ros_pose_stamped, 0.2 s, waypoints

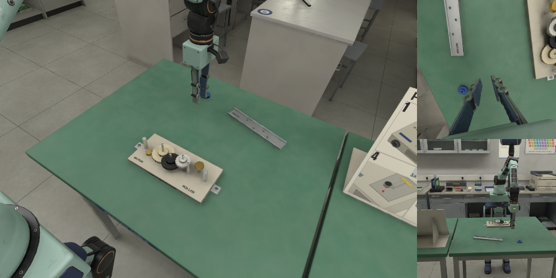R 625 29 89, 0 0 -100, -100 -1 0, 28. Base. Camera 109 -293 564, 58 31 -75, 52 -85 5
pose: {position: {x: 0.6245, y: 0.0289, z: 0.0894}, orientation: {x: 0.709, y: -0.705, z: 0.000, w: 0.002}}
gripper: {position: 0.0278}
base: {forward: 0.0000, left: 0.0000, turn_left: 0.000}

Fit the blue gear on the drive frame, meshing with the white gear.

pose: {position: {x: 0.6739, y: 0.0482, z: 0.0803}, orientation: {x: 0.709, y: -0.705, z: 0.003, w: -0.003}}
